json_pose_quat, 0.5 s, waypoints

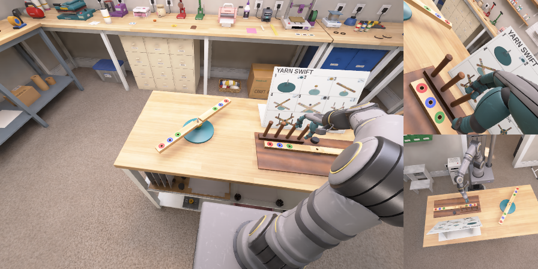R 465 -180 156, 0 0 -100, 97 25 0, 46, tips 12 10 105, 21 68 105, 5 68 105. Base. Head 8 52. Camera 14 169 644, 61 8 -79, 14 -99 0
{"arm": {"position": [0.465, -0.180, 0.156], "rotation": [0.000, -0.611, -0.792, -0.003], "gripper": 0.046, "thumb": [0.012, 0.010, 0.105], "index": [0.021, 0.068, 0.105], "middle": [0.005, 0.068, 0.105]}, "base": [0.000, 0.000, 0.000], "head": [0.139, 0.908]}

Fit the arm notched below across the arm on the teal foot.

{"arm": {"position": [0.477, -0.303, 0.104], "rotation": [0.000, -0.687, -0.727, -0.002], "index": [0.020, 0.069, 0.105], "middle": [0.005, 0.067, 0.105]}}
